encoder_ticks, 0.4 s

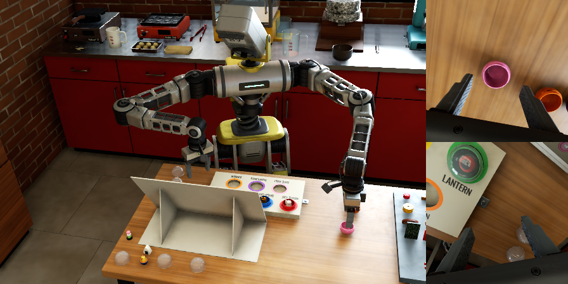R joints 78 70 -88 136 -95 91 42, 280 -249 943, -10 -5 -99, 42 -91 0, 69. L joints 90 28 -108 56 -79 75 -78, 579 238 908, 0 0 -100, -97 26 0, 68. Torso joints 441. Base. Camera 1750 -257 2034, -83 4 -55, 9 99 -7
2933,2844,1049,3598,965,3088,2522,69,3070,2367,817,2684,1144,2902,1156,68,441,0,0,2048

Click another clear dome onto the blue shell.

2869,3039,1015,3631,913,3050,2369,69,3070,2366,817,2683,1143,2902,1156,68,441,0,0,2048
